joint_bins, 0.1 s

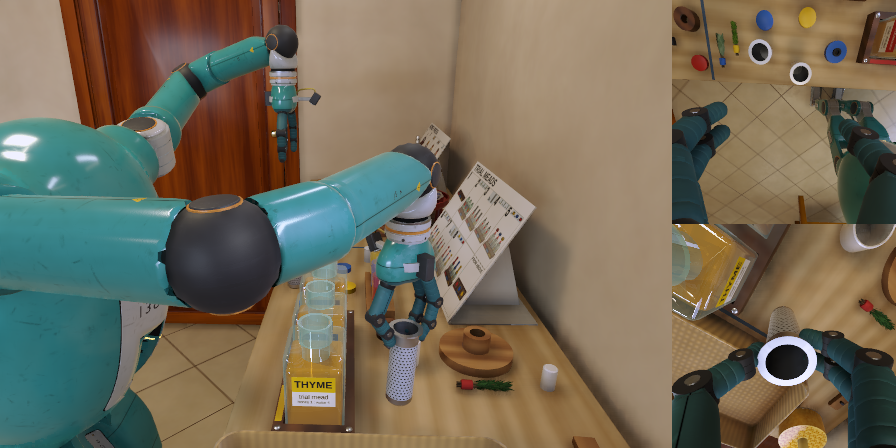R joints 101 46 -72 83 94 -92 23, 536 -99 171, 0 0 -100, 80 60 0, 29, tips 0 -23 144, 12 21 145, -12 25 146. L joints 102 116 -61 118 -61 105 -58, 309 410 334, 0 0 -100, 0 -100 0, 101, tips 0 60 146, 12 -58 147, -12 -58 147. Torso joints 456. Base. Camera 458 -685 544, -3 94 -34, 100 3 0

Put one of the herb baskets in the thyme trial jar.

137 130 129 125 135 122 127 29 128 131 126 128 126 127 128 126 127 128 128 128 128 128 128 128 206 128 128 128 128 128 128 128 128 128 128 128 128 128
